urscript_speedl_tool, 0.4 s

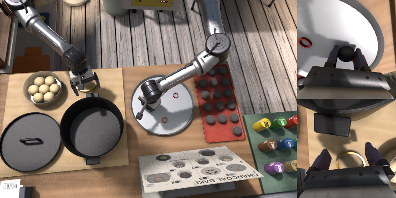R -227 986 438, 17 91 -38, -92 0 -40, 94. L 66 1045 382, 0 100 0, -78 0 63, 42. Base. Camera 1075, 6 93 37, 100 -6 0

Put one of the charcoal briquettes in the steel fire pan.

speedl(in_tool([0.000, 0.000, 0.000, 0.00, 0.00, 0.00]), a=5) # right
rq_move(0) # right
speedl(in_tool([0.000, 0.000, 0.011, 0.00, 0.00, 0.00]), a=5) # left
rq_move(108) # left
set_base([0.000, 0.000, 0.000])
